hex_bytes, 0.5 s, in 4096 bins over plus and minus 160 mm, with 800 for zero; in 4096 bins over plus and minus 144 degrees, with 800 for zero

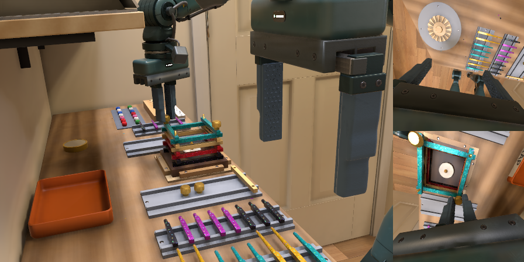R -78 223 782, 0 100 0, -72 0 -69, 17. L 82 120 298, 0 100 0, -28 0 96, 110. Base. Camera 322, -2 32 95, 100 6 0

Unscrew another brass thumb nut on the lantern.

8088047FE800801539B50800800800800800800000800800800
